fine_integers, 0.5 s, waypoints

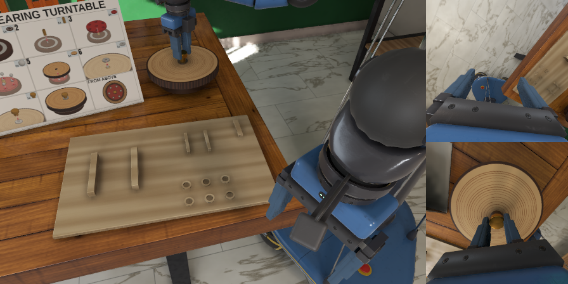R 359 -523 94, -1 0 -100, -95 -32 1, 31. L 553 158 211, 10 -9 -99, 9 -99 10, 94. Base. Camera 760 265 584, -38 -60 -70, -84 55 -1
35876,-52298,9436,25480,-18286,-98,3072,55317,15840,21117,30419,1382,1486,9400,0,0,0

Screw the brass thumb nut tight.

35906,-52349,9452,12511,-28799,-129,71,55328,15844,21128,30419,1383,1483,9400,-1,-6,-1
